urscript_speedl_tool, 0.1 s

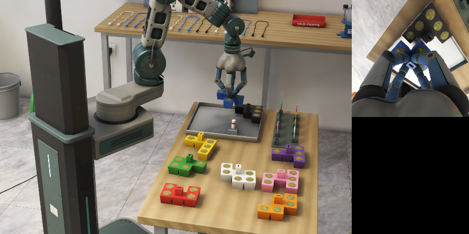R 213 836 1976, 0 100 -1, -23 -1 -97, 16, tips 0 -15 157, 15 0 157, 0 20 157, -14 0 157. Base. Camera 1740, 0 43 90, 100 -1 0

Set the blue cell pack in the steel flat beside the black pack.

speedl(in_tool([0.000, -0.009, 0.110, 0.00, 0.00, 0.00]), a=5)
rq_move(253)
set_thumb([0.000, 0.000, 0.000])
set_index([0.000, 0.000, 0.000])
set_middle([0.000, 0.000, 0.000])
set_ring([0.000, 0.000, 0.000])
set_base([0.000, 0.000, 0.00])
